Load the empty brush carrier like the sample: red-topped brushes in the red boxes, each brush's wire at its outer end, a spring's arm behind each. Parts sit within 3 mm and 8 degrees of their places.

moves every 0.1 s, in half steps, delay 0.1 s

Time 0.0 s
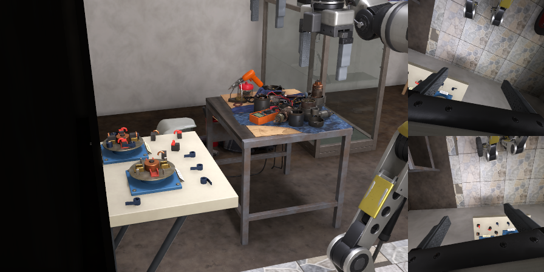C523 R541553559500600500542500409110e585505615 L560565482500600500542500409110e608522430

hold
B503500496
B510500486
B520500473
L496502501 B530499461
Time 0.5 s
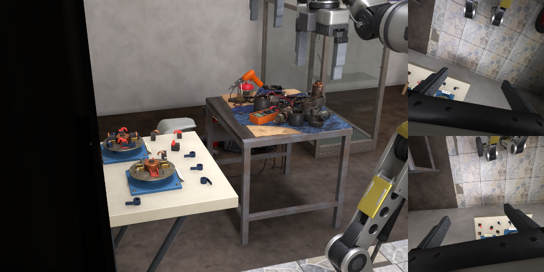C523 R539552561500600500539500408110e585505616 L556565484500600500539500408110e604522430

R498502502 B539498449
B545497440
L498500502 B550497433
B553497429
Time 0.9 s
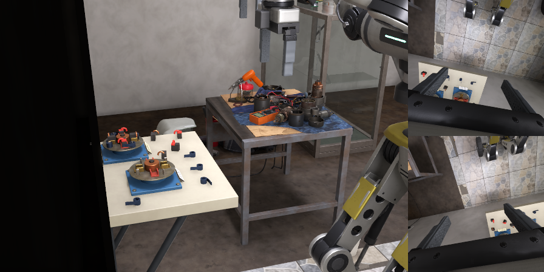C523 R530553573500600500524500403110e584505620 L534565494500600500524500403110e576522432

B555496427
B554496427
L500500502 B552497430
B547497436
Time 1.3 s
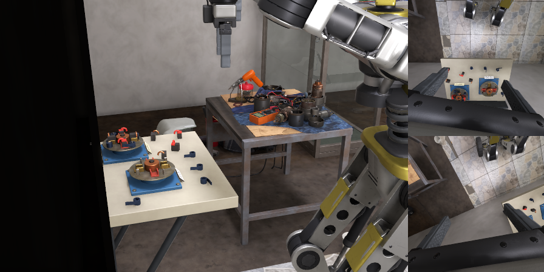C523 R521553591500600500501500400110e584505625 L507565514500600500501500400110e534522444

B541497445
B534498455
B525499466
R500498498 B516500478
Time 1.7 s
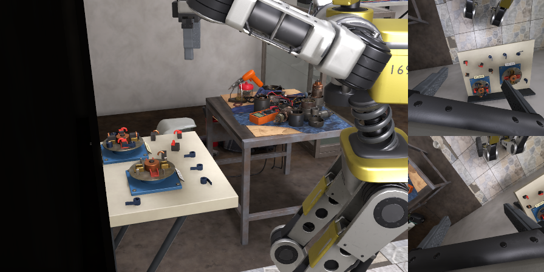C523 R517553606500600500485500401110e585505629 L491565532500600500485500401110e504522460

L502498498
L501500496
R502500498
L500500500
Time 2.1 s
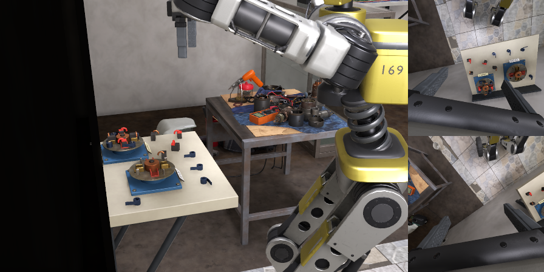C523 R517553608500600500483500402110e585505629 L489565534500600500483500401110e498522464

hold
hold
hold
L502522486500496500460
L506548471500490500460
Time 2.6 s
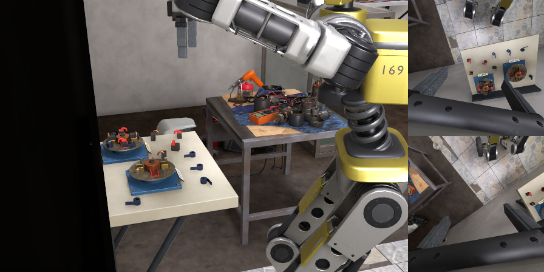C523 R517553608500600500483500402110e585505629 L489565534500600500483500401110e498522463

L507568452500484500460
L512580440500482500465
L514592429500478500500
L515600423500476500500e505540421
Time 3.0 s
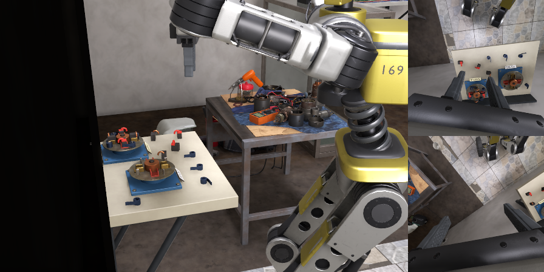C523 R517553608500600500483500402110e585505629 L490579524500600500493500400035e496529452

L515604419500474500500e511542422
L515602421500474500500e515546423
L514596427500476498500e517546435
L513586435500480498500
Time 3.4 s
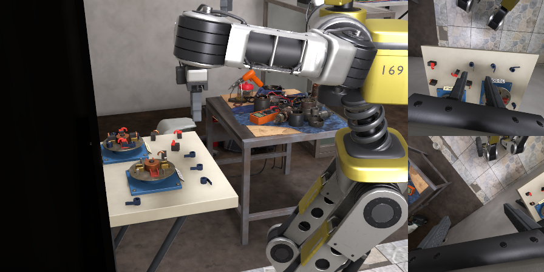C523 R517553608500600500483500402110e585505629 L494602507499600500513500401035e498539435

L511570448500484500500
L507552465500490500500
L503528481
L501510494498498500500
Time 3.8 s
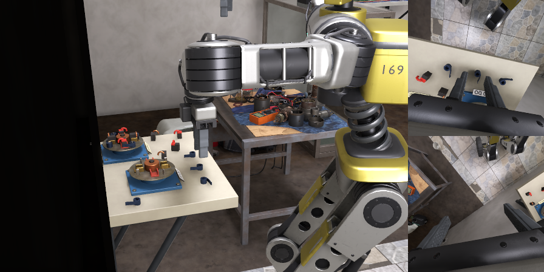C523 R517553608500600500483500402110e585505629 L496618495500600500525500403035e502547425

L500500500
L498498502500500500500
hold
L500504500500500500493
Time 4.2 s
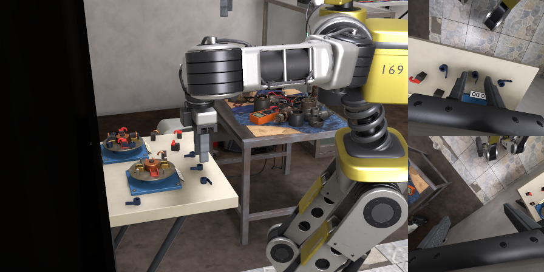C523 R517553608500600500483500402110e585505629 L496619494500600500526500403035e502548425

L498520500500498500500
L498536500500496500500
L498530500500496500500
L500516500
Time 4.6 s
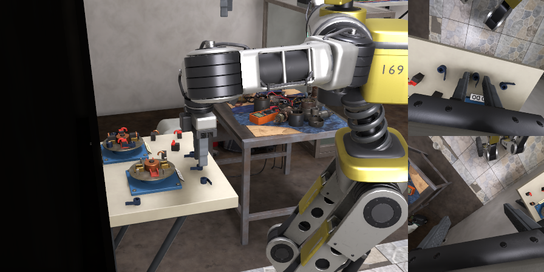C523 R517553608500600500483500402110e585505629 L496623495500600500527500404028e502550425

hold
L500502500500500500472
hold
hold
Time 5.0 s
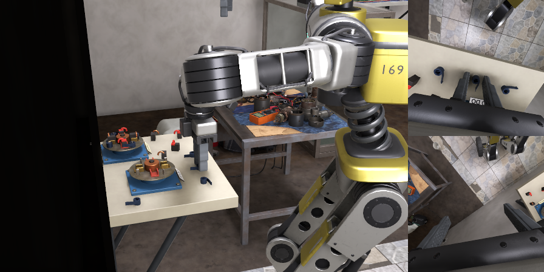C523 R517553608500600500483500402110e585505629 L496625495500600500528500404015e502551425

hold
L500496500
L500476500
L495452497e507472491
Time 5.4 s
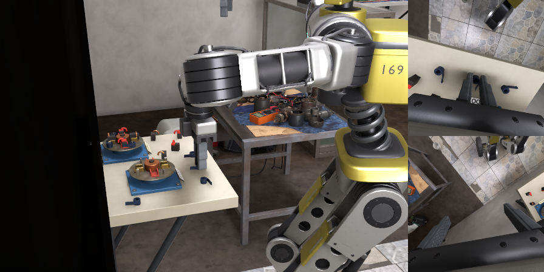C523 R517553608500600500483500402110e585505629 L496624495500600500528500404015e502551425

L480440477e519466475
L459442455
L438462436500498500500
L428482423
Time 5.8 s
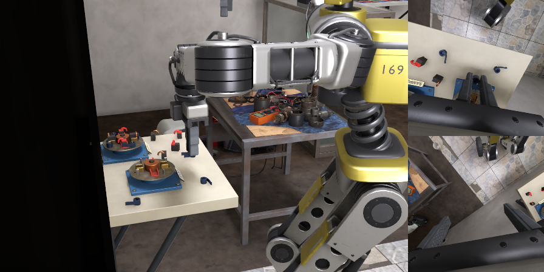C523 R517553608500600500483500402110e585505629 L489612488500600500528500404016e506545420

L435498429
L450506445
L474508471
L493504491
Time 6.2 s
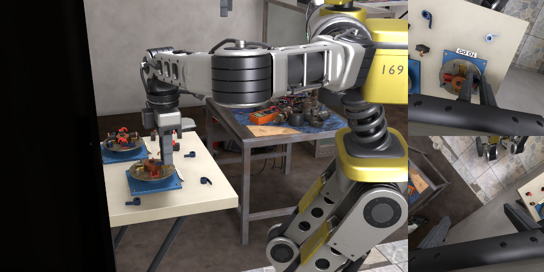C523 R517553608500600500483500402110e585505629 L477612474500600500529500404015e512546412

hold
hold
L498504502
L496510503
L498512502
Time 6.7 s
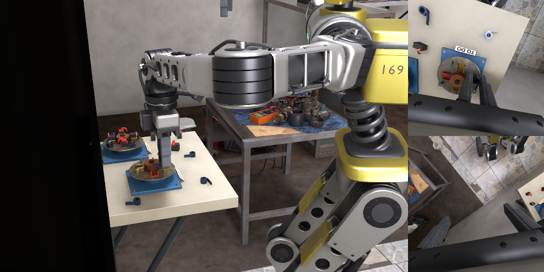C523 R517553608500600500483500402110e585505629 L476612474500600500529500404015e512547412

L500514500
L500516500
L500516500
L500512500
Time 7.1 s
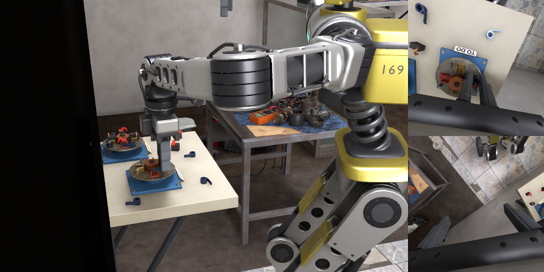C523 R517553608500600500483500402110e585505629 L476615474500600500529500404015e512548412

L500508500
L500506500
hold
hold
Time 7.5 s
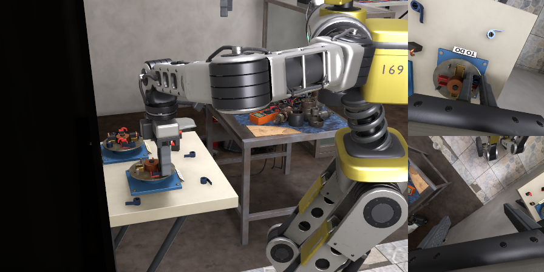C523 R517553608500600500483500402110e585505629 L476617474500600500529500404015e511549412

L500500500500500500510
L500500500500500500507
hold
hold
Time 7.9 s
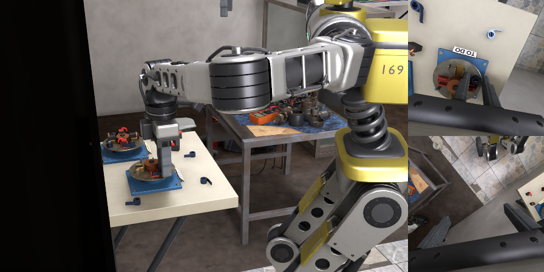C523 R517553608500600500483500402110e585505629 L476618474500600500529500404022e511549412

L500498500
L500480500e502486500
L498464498
L490464489
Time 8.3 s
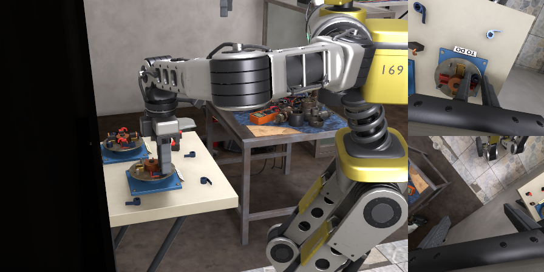C523 R517553608500600500483500402110e585505629 L476615474500600500529500404022e512547412

L482474476500500500513
L472486462
L465498453
L463514451
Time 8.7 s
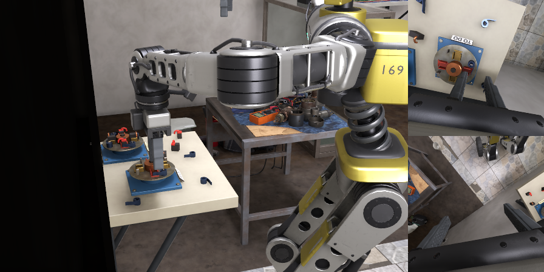C523 R517553608500600500483500402110e585505629 L471610467500600500529500404035e514546410

L463528453
L470544460
L477552469
L488536484
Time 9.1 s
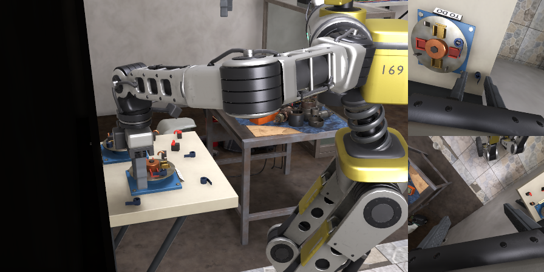C523 R517553608500600500483500402110e585505629 L464617458500600500529500404035e515549408

hold
L500500500
hold
L500502500500500500493
L500516500500502500500e498496502
